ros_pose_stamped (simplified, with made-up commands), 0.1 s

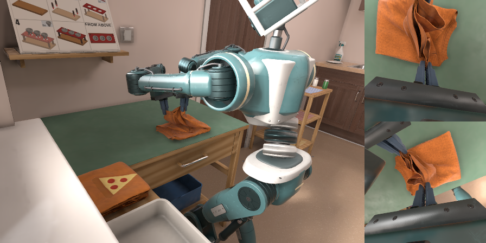R 374 88 134, 14 -10 -98, -18 -98 8, 4. L 485 110 82, -24 -10 -97, 3 99 -11, 5. Base. Camera -417 781 516, 69 -60 -39, -63 -77 7
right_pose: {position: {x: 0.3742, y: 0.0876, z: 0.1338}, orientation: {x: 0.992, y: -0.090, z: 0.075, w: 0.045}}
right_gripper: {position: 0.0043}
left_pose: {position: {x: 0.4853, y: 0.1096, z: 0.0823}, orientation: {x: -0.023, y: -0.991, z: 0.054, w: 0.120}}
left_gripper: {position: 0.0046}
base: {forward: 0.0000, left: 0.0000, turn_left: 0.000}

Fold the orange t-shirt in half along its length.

right_pose: {position: {x: 0.3848, y: 0.0876, z: 0.1316}, orientation: {x: 0.987, y: -0.100, z: 0.085, w: 0.088}}
right_gripper: {position: 0.0000}
left_pose: {position: {x: 0.4856, y: 0.1162, z: 0.0710}, orientation: {x: -0.030, y: -0.985, z: 0.088, w: 0.147}}
left_gripper: {position: 0.0062}
base: {forward: 0.0000, left: 0.0001, turn_left: 0.000}
